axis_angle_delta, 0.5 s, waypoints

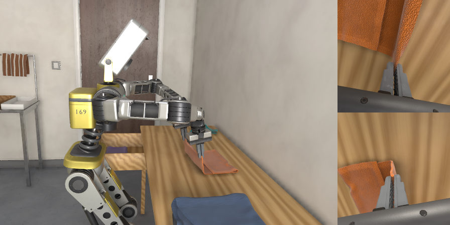R 487 -89 872, 18 3 -98, -98 -13 -18, 4. L 451 155 872, 17 3 -98, -97 -14 -18, 4. Base. Camera 171 -1209 1363, 13 96 -24, 99 -12 5

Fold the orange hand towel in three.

right position: 2.1 0.1 1.1; rotation: 0.13 -0.99 0.00 1.6; gripper: 0.0
left position: 2.2 0.2 1.1; rotation: 0.32 -0.92 -0.23 1.6; gripper: 0.0
base: 0.0 0.0 0.0
